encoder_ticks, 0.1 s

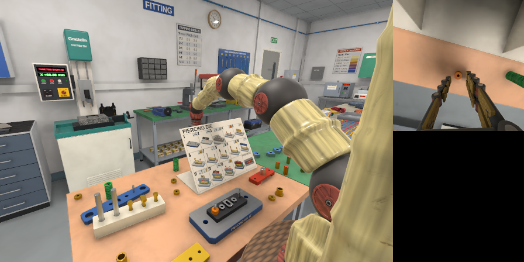R joints 11 57 14 44 0 65 -36, 829 -152 55, 0 0 -100, -42 91 0, 41. Torso joints 240. Base. Camera -44 337 496, 83 -47 -29, -49 -87 1
2172,2702,2203,2548,2048,2784,1643,41,240,0,0,2048

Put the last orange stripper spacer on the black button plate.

2171,2706,2205,2547,2048,2779,1644,41,240,0,0,2048
